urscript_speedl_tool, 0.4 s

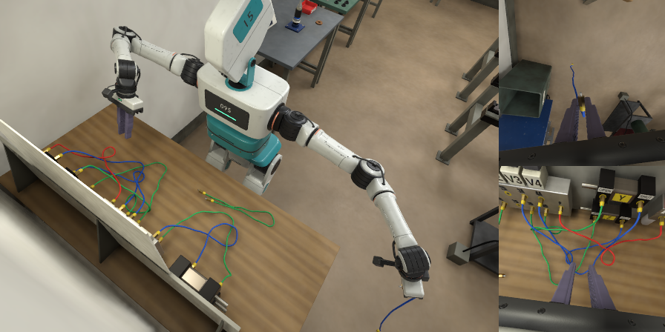R -411 854 719, -20 94 -29, -83 0 56, 26. L 605 916 189, 44 90 -6, 16 -1 99, 13. Base. Camera 1095, 8 82 57, 100 -9 0

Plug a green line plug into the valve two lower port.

speedl(in_tool([0.000, 0.000, 0.000, 0.00, 0.00, 0.00]), a=5) # right
rq_move(204) # right
speedl(in_tool([-0.023, -0.006, 0.006, 0.00, -0.05, -0.03]), a=5) # left
rq_move(254) # left
set_base([0.000, 0.000, 0.000])
